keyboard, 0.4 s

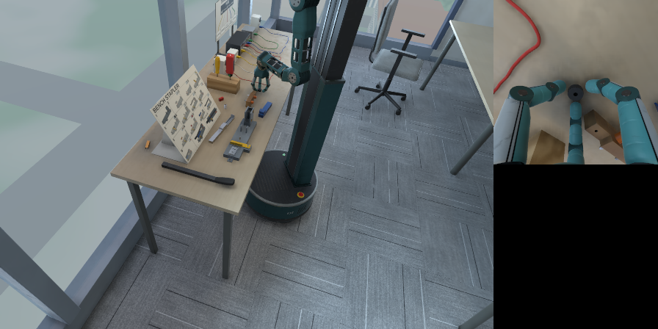R 151 1005 1613, 0 100 0, -1 0 -100, 34, tips 0 -25 152, 22 13 153, -22 13 153. Base. Camera 1024, 5 72 69, 100 -7 0

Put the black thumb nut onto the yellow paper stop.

> f1 x10 thumb 0 5 0 index -6 -3 0 middle 4 -3 0
